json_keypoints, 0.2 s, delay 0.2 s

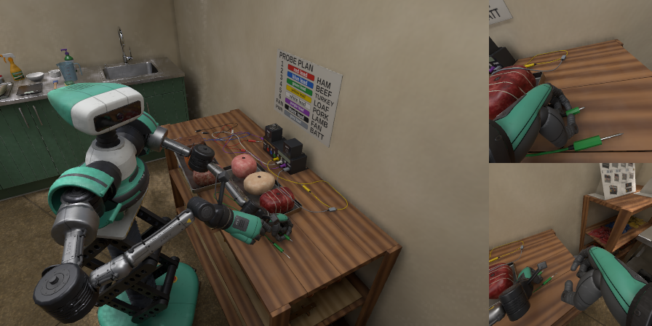R 540 -215 241, 18 56 -81, 94 -35 -3, 11, tips 17 28 106, 17 66 108, 6 44 74, -10 40 66, -21 39 60. L 664 -54 4, 33 -24 -91, -68 -73 -5, 0, tips 18 -35 106, 19 -56 108, 6 -43 69, -10 -40 61, -21 -40 55. Base. Camera 534 -826 905, -3 82 -57, 100 4 0
{"right": {"points": [517.6, -282.7, 337.7, 524.9, -209.5, 241.6, 554.3, -220.5, 240.6], "thumb": [17.2, 28.3, 106.4], "index": [17.4, 65.7, 107.7], "middle": [6.4, 43.8, 74.1], "ring": [-10.2, 39.8, 66.2], "little": [-21.2, 38.7, 59.8]}, "left": {"points": [623.8, -24.8, 113.5, 656.8, -61.2, 3.6, 670.4, -46.6, 4.7], "thumb": [17.8, -35.0, 105.7], "index": [18.5, -56.4, 107.7], "middle": [6.2, -43.4, 69.2], "ring": [-9.6, -40.3, 61.2], "little": [-20.9, -39.9, 55.1]}, "base": [0.0, 0.0, 0.000]}

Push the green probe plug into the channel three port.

{"right": {"points": [517.5, -282.6, 337.9, 524.7, -209.4, 241.8, 554.3, -220.5, 240.8], "thumb": [16.9, 28.4, 106.7], "index": [17.9, 66.1, 107.9], "middle": [6.4, 43.9, 74.3], "ring": [-10.3, 39.7, 66.1], "little": [-21.3, 39.2, 59.5]}, "left": {"points": [624.9, -25.2, 150.6, 657.1, -61.5, 40.4, 670.7, -46.9, 41.3], "thumb": [18.4, -45.9, 100.1], "index": [20.6, -45.3, 101.2], "middle": [6.3, -43.5, 64.4], "ring": [-9.6, -41.2, 56.9], "little": [-21.2, -40.7, 52.1]}, "base": [-0.1, -0.1, 0.000]}
